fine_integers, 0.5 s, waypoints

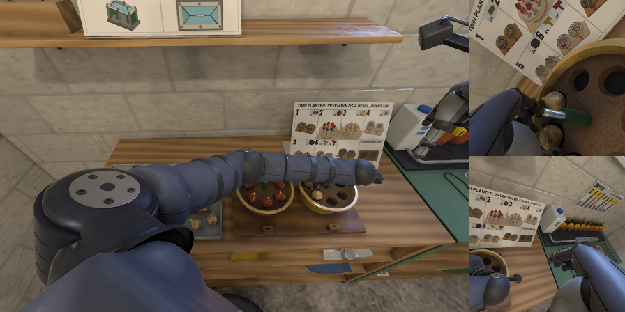R 553 -27 462, 0 0 -100, 100 0 0, 96, tips 15 -12 123, 21 106 124, 4 106 125, -13 107 122, -28 104 102. L 610 124 104, -21 22 -95, -72 -70 0, 24, tips 15 -20 124, 15 -74 126, 6 -44 74, -10 -40 66, -21 -39 59. Base. Head 43 47. Camera 108 54 698, 49 46 -74, 68 -73 0
55319,-2722,46220,-22212,-22215,9,9600,1496,-1195,12309,2111,10564,12424,395,10617,12530,-1254,10667,12163,-2815,10435,10223,61007,12414,10424,-27587,11633,4305,2402,1487,-1979,12412,1541,-7393,12551,620,-4370,7367,-995,-4018,6578,-2148,-3911,5927,0,0,0,7529,8255

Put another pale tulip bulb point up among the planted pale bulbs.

55315,-2712,46229,-22214,-22215,6,9600,1493,-1193,12310,2112,10562,12425,393,10616,12531,-1256,10666,12164,-2816,10434,10224,60929,12519,10418,-27591,11631,4296,1808,1486,-2380,12412,1441,-6893,12551,617,-4390,7317,-997,-4023,6564,-2080,-3971,5867,0,7,0,7527,8255
